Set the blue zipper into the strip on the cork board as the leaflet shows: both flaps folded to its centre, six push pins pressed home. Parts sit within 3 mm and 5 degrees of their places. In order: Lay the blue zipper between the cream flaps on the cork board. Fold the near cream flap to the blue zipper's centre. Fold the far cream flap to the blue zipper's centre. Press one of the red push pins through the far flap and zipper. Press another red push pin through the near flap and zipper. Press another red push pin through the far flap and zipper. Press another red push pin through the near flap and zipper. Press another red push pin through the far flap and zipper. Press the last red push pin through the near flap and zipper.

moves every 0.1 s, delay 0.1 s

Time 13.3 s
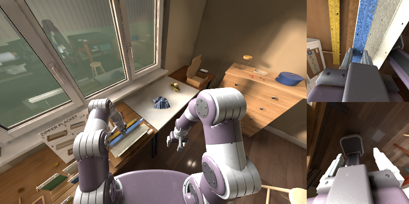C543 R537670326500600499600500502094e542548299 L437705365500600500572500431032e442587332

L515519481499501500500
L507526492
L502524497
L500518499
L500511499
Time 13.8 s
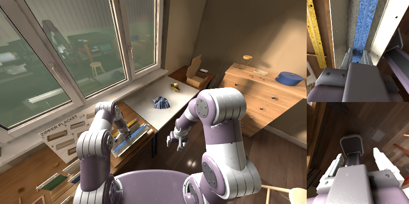C543 R537670326500600499600500502094e542548299 L444716357500600499571499430032e446593334

L500506499501500500510
L500502499501500500508
L500500499
hold
hold
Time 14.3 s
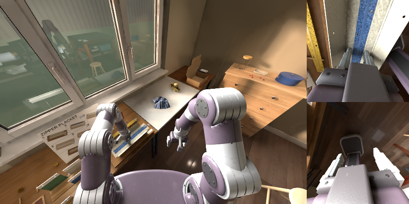C543 R537670326500600499600500502094e542548299 L444720357500600500571500430040e445597335

L503499497
L504499495
L503499496
L502498498
L501493499
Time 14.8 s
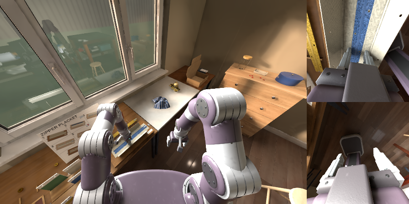C543 R537670326500600499600500502094e542548299 L445720356500600500571500430040e446596334

L500486499
L500479499
L500475500
L500478499
L500485499
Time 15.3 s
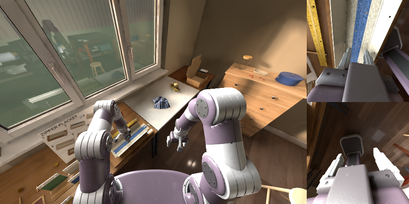C543 R537670326500600499600500502094e542548299 L445710356500600500571500430040e446588332

L500492500
hold
hold
hold
L510499495501500500461
L521499489
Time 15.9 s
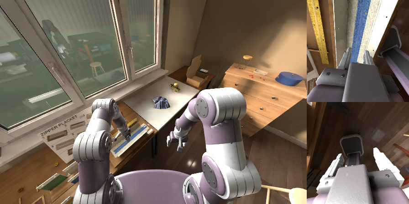C543 R537670326500600499600500502094e542548299 L445707356500600500572500430040e448585330

L532499484500500500500
L539502481
L534511485
L522519491
L500514505
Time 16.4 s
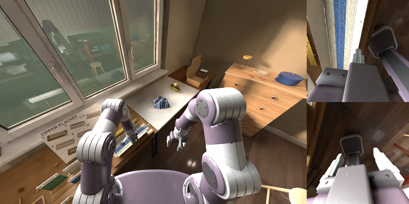C543 R537670326500600499600500502094e541548299 L461710349499600500571500430000e459585330

L482505518
L478502521
L481505517
L486509512
L492510507
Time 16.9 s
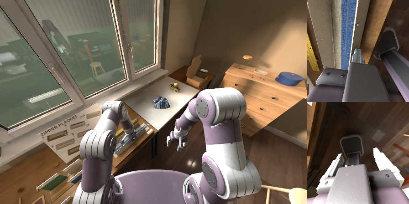C543 R537670326500600499600500502094e542548299 L454715357500600500571500430000e453593334

L496509503
L499507500
L500503499
L500499499
L499490500
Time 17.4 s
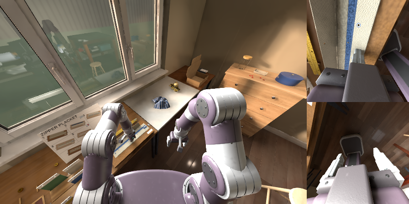C543 R537670326500600499600500502094e542548299 L453719358500600500572500430000e452596335

L495479503
L487473512
L478473521
L470483528
L465497533
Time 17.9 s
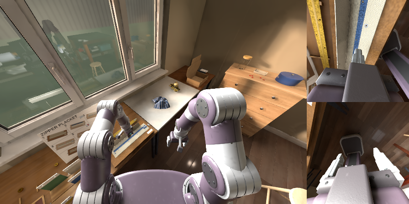C543 R537670326500600499600500502094e541548299 L445707366500600500571500430000e446589334

L469511529
L479518519
L500513500
L518506482
L524503477
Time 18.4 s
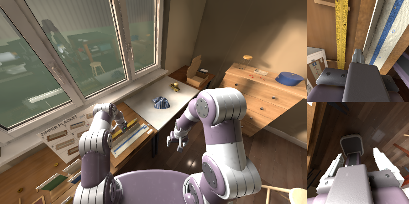C544 R537670326500600499600500502094e542548298 L436713375501600499571499430000e441598336

L521505480
L514509486
L509511490
L505510495
L502507498
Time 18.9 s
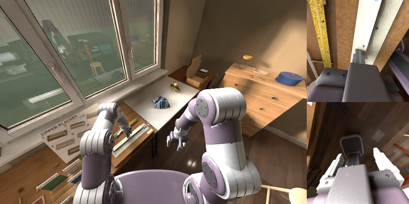C543 R537670326500600499600500502094e542548299 L444717366500600500572500430000e446597335

L500503499
L500500499
L500491499
L499480497500500500524
L492473490
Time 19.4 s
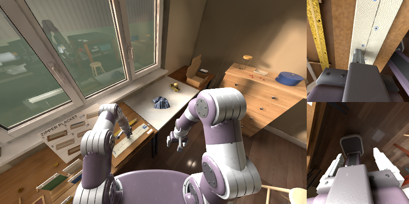C543 R537670326500600499600500502094e542548299 L445716366500600500571500430000e447595335

L484472481
L475482472
L469495465
L466500462
L466501462
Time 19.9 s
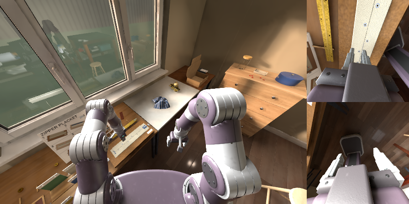C543 R537670326500600499600500502094e542548299 L434707354500600501571500430024e439585329

L467501462
L466500461
L466500461
L467500462
L468501464
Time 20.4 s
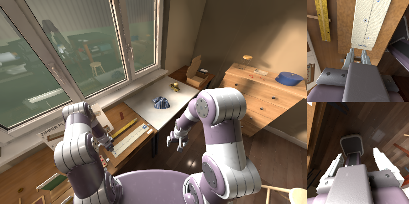C543 R537670326500600499600500502094e542548299 L414708332500600500571500430024e418582318

L471500467
L478500474
L485500483
L492499492
L497498498
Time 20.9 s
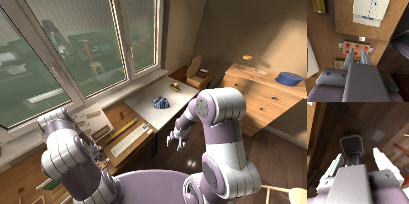C543 R537670326500600499600500502094e542548299 L402709319500600500571500430024e409582311

hold
hold
L501507501
Re500500501 L501516501e504518500
L501519501500500501500
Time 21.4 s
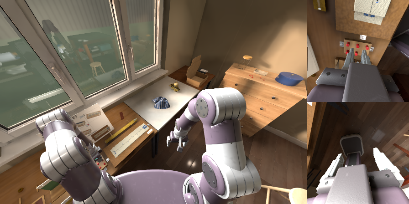C543 R537670326500600499600500502094e542548299 L401710318500600500571500430024e408584311

L502517501
L501514500
L501511499
L501505499
hold
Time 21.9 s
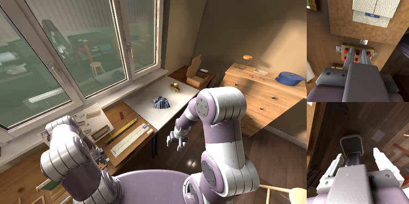C543 R537670326500600499600500502094e542547300 L401719319499600500572500430024e410593310

hold
L500499499500500500476
hold
hold
hold
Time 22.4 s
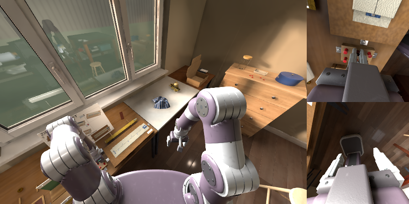C543 R537670326500600499600500502094e542547300 L401719319499600500572500430010e410593310

L501498500
L501491500
Re500499500 L501481499e499482502
L502471500
L505467503
L518475516
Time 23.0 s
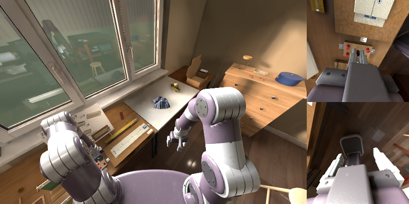C543 R537670326500600499600500502094e542548300 L402708320499600500572501430010e411583310

L531486529
L538494536
L540499537
L540501537
L540500537
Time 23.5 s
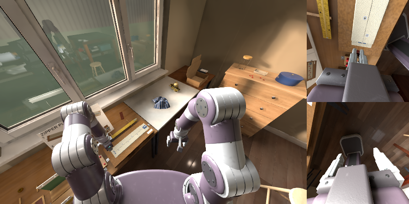C543 R537670326500600499600500502094e542548299 L419705337499600499571500430010e425580319

L540500537
L540500538
L539500539
L539500538
L539500537
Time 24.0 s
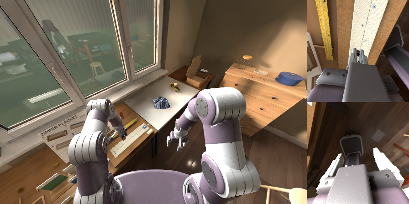C543 R537670326500600499600500502094e542548299 L440705358499600499571500430010e443584329

L539500538
L539500538501500500500
L539500538
L538501536
L534504532
